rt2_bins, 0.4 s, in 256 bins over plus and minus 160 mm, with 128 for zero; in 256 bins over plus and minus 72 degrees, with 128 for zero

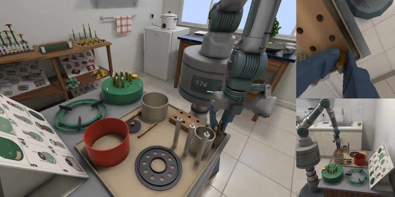R 432 97 53, 0 0 -100, -45 89 0, 14. Base. Camera 917 19 454, -75 -35 -56, -43 90 2

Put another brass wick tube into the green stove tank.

0 128 128 153 128 128 128 234 128 128 128
